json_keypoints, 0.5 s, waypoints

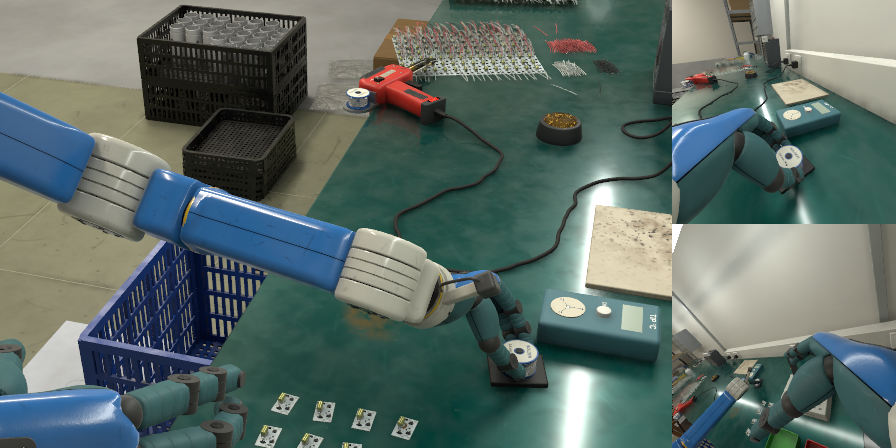R 515 -114 345, -8 92 -38, 99 5 -8, 96, tips 15 -12 123, 21 106 124, 4 106 125. L 730 355 25, 58 -3 -81, -7 -100 -2, 32, tips 17 -22 124, 21 -69 125, 5 -69 123. Camera 707 -470 669, -18 84 -52, 98 20 0
{"right": {"points": [525.1, -224.9, 390.2, 457.6, -117.2, 350.0, 573.0, -111.0, 340.2], "thumb": [15.0, -12.0, 123.1], "index": [21.2, 105.6, 124.3], "middle": [4.0, 106.3, 125.3]}, "left": {"points": [659.4, 358.4, 122.3, 727.7, 329.1, 24.5, 731.4, 380.9, 25.4], "thumb": [16.9, -22.5, 124.3], "index": [20.6, -69.4, 125.2], "middle": [4.7, -69.5, 123.4]}}

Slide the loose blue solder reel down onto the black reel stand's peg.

{"right": {"points": [531.2, -222.2, 388.0, 463.4, -114.7, 347.9, 578.8, -108.4, 337.5]}, "left": {"points": [662.4, 359.8, 124.7, 728.3, 336.7, 25.3, 730.8, 373.8, 25.4], "thumb": [18.5, -57.7, 111.4], "index": [19.9, -44.8, 116.4], "middle": [4.3, -58.8, 121.2]}}
